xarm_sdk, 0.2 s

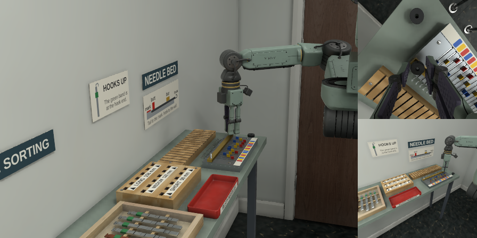R 606 -195 57, 0 0 -100, -72 69 0, 30. Base. Camera 220 1232 523, 37 -89 -28, -93 -37 -3
arm.set_servo_cartesian([606.3, -194.7, 56.9, -179.9, -0.1, -134.0])
arm.set_gripper_position(216)
base.move(0.0, 0.0, 0.0)

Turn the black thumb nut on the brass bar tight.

arm.set_servo_cartesian([606.3, -194.8, 56.9, -179.9, -0.1, -116.0])
base.move(-0.1, 0.1, 0.0)
